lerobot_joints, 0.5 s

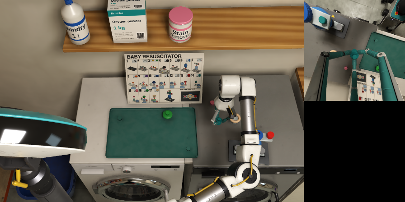R joints 81 63 -57 68 -104 110 104, 566 -498 204, 0 0 -100, 22 98 0, 23, tips 0 -17 198, 15 9 199, -16 9 199. Torso joints 366. Base. Camera -194 -260 1564, 54 5 -84, 4 -100 -4
{"j1.pos": 81.2, "j2.pos": 63.3, "j3.pos": -56.9, "j4.pos": 68.3, "j5.pos": -104.1, "j6.pos": 109.8, "j7.pos": 103.7, "grip.pos": 13, "thumb_x.pos": 0.0, "thumb_y.pos": -17.2, "thumb_z.pos": 198.3, "index_x.pos": 15.5, "index_y.pos": 8.6, "index_z.pos": 199.2, "middle_x.pos": -15.9, "middle_y.pos": 9.2, "middle_z.pos": 199.5, "t1.pos": 365.7, "forward.pos": 0.0, "left.pos": 0.0, "turn_left.pos": 0.0}

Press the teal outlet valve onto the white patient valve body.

{"j1.pos": 89.5, "j2.pos": 72.5, "j3.pos": -59.3, "j4.pos": 63.9, "j5.pos": -104.7, "j6.pos": 115.3, "j7.pos": 90.6, "grip.pos": 4, "thumb_x.pos": 0.0, "thumb_y.pos": 0.8, "thumb_z.pos": 192.3, "index_x.pos": -11.5, "index_y.pos": -4.4, "index_z.pos": 188.2, "middle_x.pos": 11.1, "middle_y.pos": -7.8, "middle_z.pos": 187.5, "t1.pos": 365.7, "forward.pos": 0.0, "left.pos": 0.0, "turn_left.pos": 0.0}
